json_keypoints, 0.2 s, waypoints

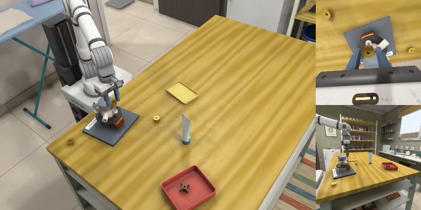R 464 -199 173, 0 0 -100, -11 -99 0, 37. Camera 1236 -738 1025, -49 52 -70, 77 63 -7
{"arm": {"points": [464.1, -198.5, 292.9, 467.6, -170.8, 172.8, 461.4, -227.3, 173.0]}}

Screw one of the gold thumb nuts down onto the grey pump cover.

{"arm": {"points": [463.9, -198.9, 292.7, 452.8, -173.1, 172.6, 476.1, -224.9, 172.7]}}
